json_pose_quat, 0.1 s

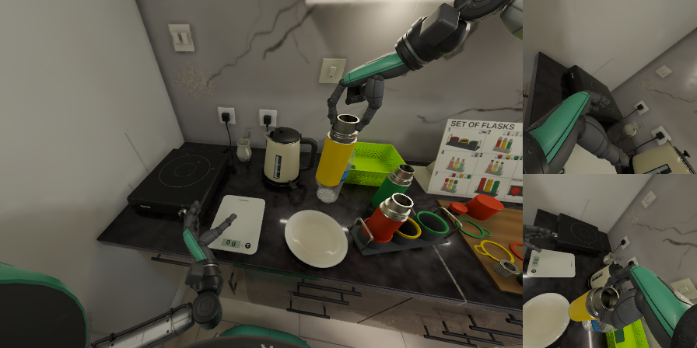R 496 -112 377, 1 0 -100, 58 82 1, 39, tips 15 19 124, 24 73 126, 6 73 126, -10 43 56, -22 42 51. L 363 196 150, 98 -18 0, -18 -98 0, 96, tips 15 12 123, 22 -105 124, 4 -106 125, -13 -107 121, -28 -105 102. Base. Head 10 40. Camera 99 14 552, 73 13 -67, 17 -99 -1
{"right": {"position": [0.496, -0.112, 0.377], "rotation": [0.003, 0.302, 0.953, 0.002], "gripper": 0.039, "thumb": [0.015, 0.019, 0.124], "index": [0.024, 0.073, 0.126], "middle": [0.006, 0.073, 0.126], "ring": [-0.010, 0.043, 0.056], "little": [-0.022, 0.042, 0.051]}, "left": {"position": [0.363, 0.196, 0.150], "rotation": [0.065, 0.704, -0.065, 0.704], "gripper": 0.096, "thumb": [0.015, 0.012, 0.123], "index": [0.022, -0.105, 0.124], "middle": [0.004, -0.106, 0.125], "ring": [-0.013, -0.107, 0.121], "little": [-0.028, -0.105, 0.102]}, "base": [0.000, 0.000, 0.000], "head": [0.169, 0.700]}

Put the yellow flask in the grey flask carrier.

{"right": {"position": [0.496, -0.166, 0.397], "rotation": [0.002, 0.302, 0.953, 0.000], "gripper": 0.025, "thumb": [0.018, 0.046, 0.117], "index": [0.022, 0.060, 0.122], "middle": [0.006, 0.061, 0.121], "ring": [-0.011, 0.043, 0.056], "little": [-0.021, 0.042, 0.051]}, "left": {"position": [0.363, 0.197, 0.150], "thumb": [0.015, 0.013, 0.123], "index": [0.021, -0.106, 0.124], "little": [-0.029, -0.105, 0.102]}}
